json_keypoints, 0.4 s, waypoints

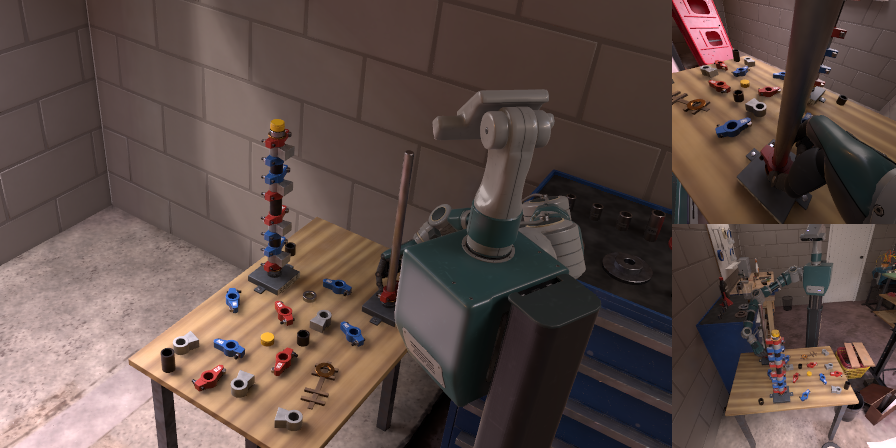R 546 -228 66, -31 35 -88, 72 69 2, 18, tips 17 22 124, 16 66 125, 7 45 63, -10 42 56, -22 41 51. Base. Camera -582 697 1248, 69 -46 -57, -51 -86 6
{"arm": {"points": [584.1, -270.5, 172.2, 532.5, -241.5, 66.1, 560.2, -215.2, 66.7], "thumb": [16.7, 22.3, 124.4], "index": [16.3, 66.4, 125.3], "middle": [6.6, 44.6, 63.0], "ring": [-10.5, 42.4, 56.1], "little": [-21.8, 41.4, 51.2]}, "base": [0.0, 0.0, 0.000]}

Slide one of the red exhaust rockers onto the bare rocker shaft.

{"arm": {"points": [584.3, -270.8, 171.4, 531.2, -243.3, 65.3, 561.4, -214.6, 65.8], "thumb": [16.5, 19.7, 124.6], "index": [16.8, 68.9, 125.6], "ring": [-10.7, 42.7, 55.8], "little": [-21.3, 41.0, 51.5]}, "base": [0.0, 0.1, 0.000]}
